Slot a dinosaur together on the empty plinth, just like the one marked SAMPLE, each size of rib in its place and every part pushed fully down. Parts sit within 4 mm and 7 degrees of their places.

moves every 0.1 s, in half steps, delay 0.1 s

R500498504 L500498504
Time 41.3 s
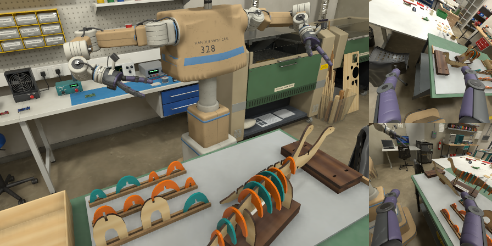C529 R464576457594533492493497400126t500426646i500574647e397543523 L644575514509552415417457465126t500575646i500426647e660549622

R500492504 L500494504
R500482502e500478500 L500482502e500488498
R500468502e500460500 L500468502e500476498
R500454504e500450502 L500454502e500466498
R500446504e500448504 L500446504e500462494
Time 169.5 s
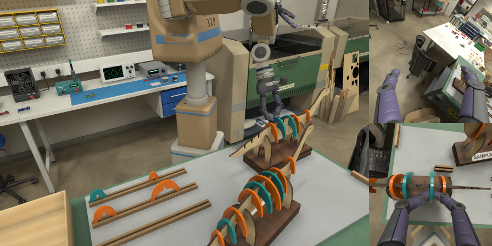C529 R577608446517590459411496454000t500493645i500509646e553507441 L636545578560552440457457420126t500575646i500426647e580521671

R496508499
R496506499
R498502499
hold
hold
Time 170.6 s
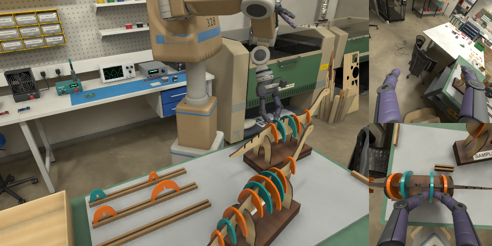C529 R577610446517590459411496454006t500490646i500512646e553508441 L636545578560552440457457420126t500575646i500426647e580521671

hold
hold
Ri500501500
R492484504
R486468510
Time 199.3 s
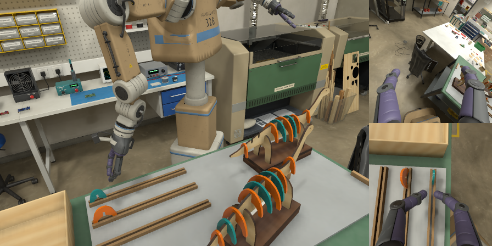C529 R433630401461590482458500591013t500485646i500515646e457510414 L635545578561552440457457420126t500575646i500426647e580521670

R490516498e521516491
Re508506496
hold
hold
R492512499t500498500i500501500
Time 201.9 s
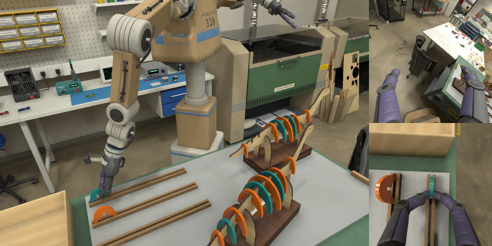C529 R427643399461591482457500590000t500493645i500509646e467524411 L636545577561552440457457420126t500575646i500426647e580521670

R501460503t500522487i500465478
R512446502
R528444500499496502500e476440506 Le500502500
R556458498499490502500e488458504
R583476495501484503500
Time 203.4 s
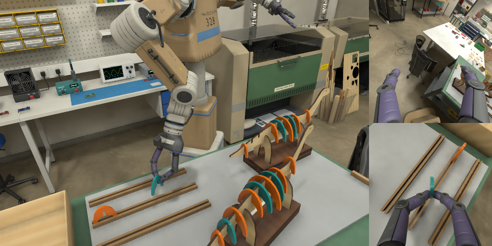C529 R484627397473587459411493544000t500493645i500509646e474522408 L636545577561552440457457420126t500575646i500426647e580521670

R589488508499464502500
R588488510499464502500
R592486511498464499500
R593484514500464500500
R592480517500464500500e552512498
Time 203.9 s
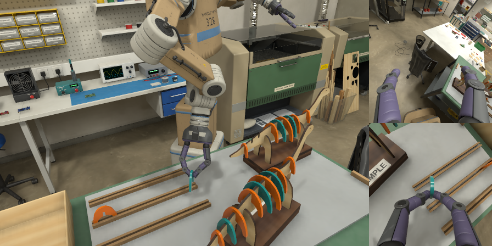C529 R510624399488587452401493512000t500493645i500509646e485528408 L636545578561552440457457420126t500575646i500426647e580521670

R592476522501462498500
R586472528501464498500
R583466535503464499500e554492499
R575460545503464497500e560476499
R567454555505464498500e561468502
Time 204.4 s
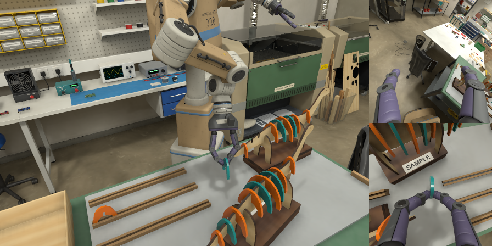C529 R532618406504588453402494481000t500493645i500509646e499527408 L636545578561552440457457420126t500575646i500426647e580521670

R556448566505468498500e575454505
R551442575504470500500e601436516
R545442574502478501500e621424531
R540450570502488501500e620430545
R534476558502496501500e601454551
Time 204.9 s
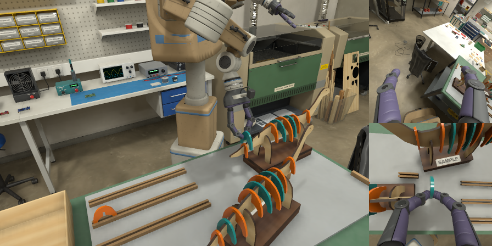C529 R547604424518589458411497455000t500494645i500509646e525511414 L636545578561552440458457420126t500575646i500426647e580521670

R524508545e580482549
R512534526e555504536
R502546511500500500500e532522523
R499538504e515522512
R497524501
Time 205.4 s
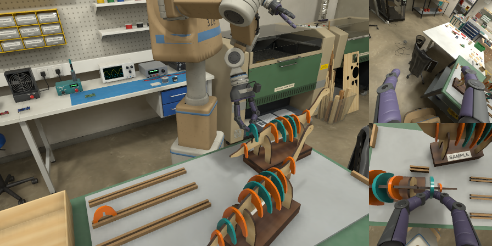C529 R552610432517589458411496455000t500494645i500509646e538512423 L636545578561552440457457420126t500575646i500426647e580521670

R496510499i500465477
hold
hold
R497498501
hold
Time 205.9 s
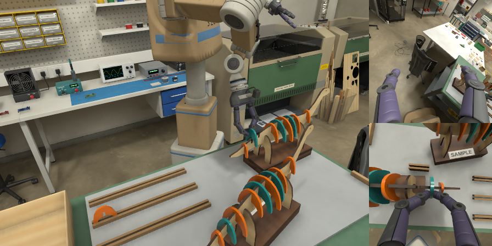C529 R552612432518589459411497455000t500493645i500509646e538513423 L636545578561552440457457420126t500575646i500426647e580521671

R497502501500498500500
R497508501499498502500
R498510499
R498510499
R497508501
R497508501
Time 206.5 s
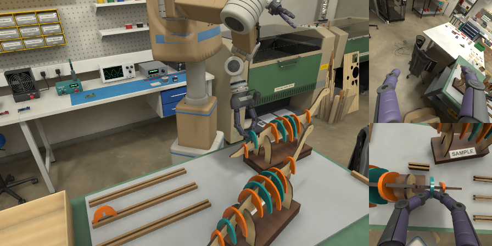C529 R552615432517589459411495454000t500494645i500509646e538515423 L636545578560552440457457420126t500575646i500426647e580521671

R498510499
R498510499
R497508501
R497508501
R496508500
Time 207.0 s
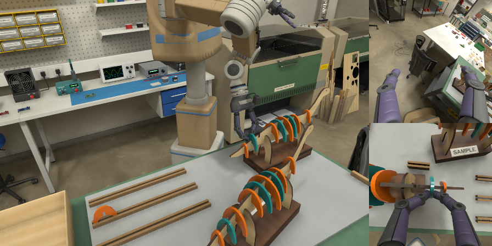C529 R552618432517589458411496454000t500494645i500509646e538518424 L636545578561552440457457420126t500575646i500426647e580521671

R496510499
R496508499
R498506499
hold
R497500501
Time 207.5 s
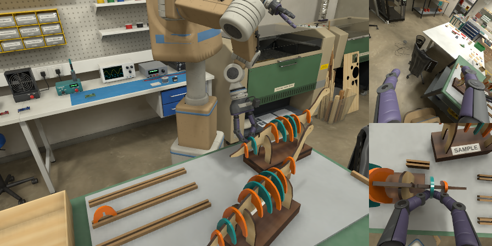C529 R552620432517589459411496454000t500494645i500509646e538519423 L636545578560552440457457420126t500575646i500426647e580521671

hold
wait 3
R496498499
Rt500521488i500464476
R496498499
hold
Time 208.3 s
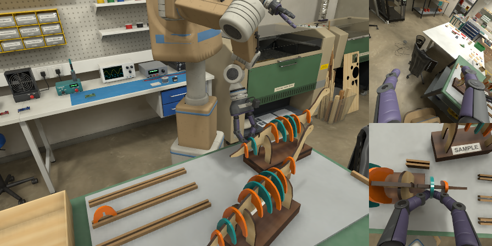C529 R552621432517589459411496454000t500493645i500509646e538519423 L636545578560552440457457420126t500575646i500426647e580521671

hold
Rt500516492i500472484
Rt500506498i500490496
Rt500499500i500501500
Rt500497499i500503500
Rt500496499i500503499
Ri500502500
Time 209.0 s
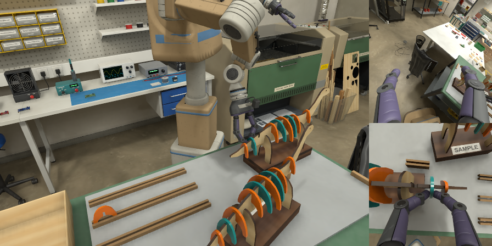C529 R552621432517589459411496454005t500490645i500512646e538519423 L636545578560552440457457420126t500575646i500426647e580521671

Rt500499500
Rt500498500
R496494500t500498501
R491480507t500497501i500501500
R485466511
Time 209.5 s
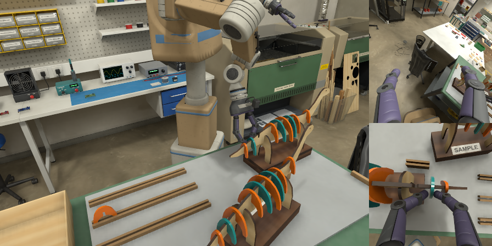C529 R551620432517589459411496454010t500487645i500514646e538519423 L636545578560552440457457420126t500575646i500426647e580521671

R477456504
R467458490500504500500
R455474462500510500500
R443492436500518500500
R436504425500528500500
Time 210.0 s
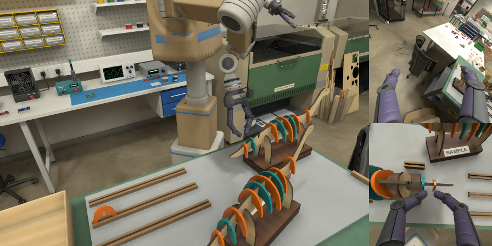C529 R543611428515590458409496458013t500485646i500514646e528513416 L636545578560552440457457420126t500575646i500426647e580521671

R438506426498534499500e402506453
R441506429499538497500e398512464
R442506433499538497500e402512472
R442506440500536500500e407514480
R439504441500536500500e409512487
